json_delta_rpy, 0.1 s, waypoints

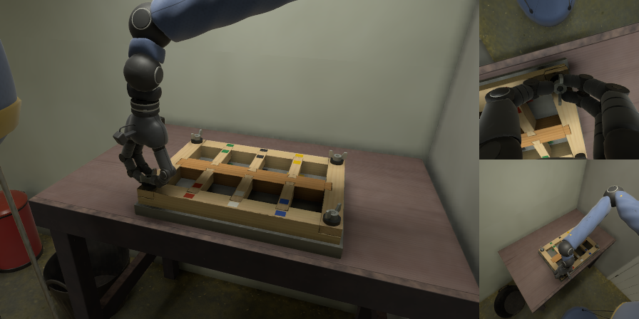R 501 -169 88, 3 6 -100, 47 88 7, 10, tips 0 -19 158, 15 13 159, -15 15 160. Base. Camera -166 -458 499, 89 9 -45, 12 -99 3

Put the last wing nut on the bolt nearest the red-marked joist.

{"arm": {"position": {"x": 0.6, "y": 1.4, "z": -1.8}, "rotation": {"roll": 0.5, "pitch": 1.8, "yaw": -19.1}, "grip": 0.09, "thumb": {"thumb_x": 0.0, "thumb_y": -2.1, "thumb_z": 0.0}, "index": {"index_x": 0.0, "index_y": 2.1, "index_z": 0.2}, "middle": {"middle_x": 0.0, "middle_y": 2.1, "middle_z": 0.0}}, "base": {"forward": -0.1, "left": -0.2, "turn_left": 0.0}}
